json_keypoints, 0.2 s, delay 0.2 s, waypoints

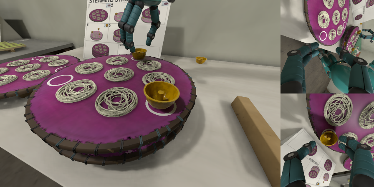R 517 0 908, 15 14 -98, -71 71 -1, 61, tips 0 -40 145, 12 39 147, -12 38 147. L 398 541 932, 15 -69 -70, 15 -69 71, 45, tips 0 31 146, 12 -30 147, -12 -30 147. Base. Head 0 38. Camera 189 0 973, 79 0 -62, 0 -100 0
{"right": {"points": [499.2, -17.1, 1025.7, 546.1, -28.6, 908.6, 488.9, 28.8, 908.1], "thumb": [0.0, -39.6, 145.2], "index": [11.5, 38.7, 146.8], "middle": [-11.5, 38.4, 146.8]}, "left": {"points": [379.2, 624.4, 1016.1, 402.4, 519.0, 954.5, 392.7, 563.5, 908.6], "thumb": [0.0, 31.5, 145.6], "index": [11.5, -30.0, 146.9], "middle": [-11.5, -30.5, 146.9]}, "base": [0.0, 0.0, 0.000], "head": [-0.002, 0.663]}

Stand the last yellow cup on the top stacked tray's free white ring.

{"right": {"points": [574.3, -158.9, 1021.3, 618.4, -180.0, 904.1, 573.3, -110.4, 904.0], "thumb": [0.0, -39.4, 145.2], "index": [11.5, 39.8, 146.8], "middle": [-11.5, 39.5, 146.8]}, "left": {"points": [379.2, 623.9, 1016.7, 402.3, 518.9, 954.4, 392.5, 563.9, 908.7], "thumb": [0.0, 31.1, 145.6], "index": [11.5, -30.1, 146.9], "middle": [-11.5, -30.0, 146.8]}, "base": [0.0, 0.1, -0.001]}
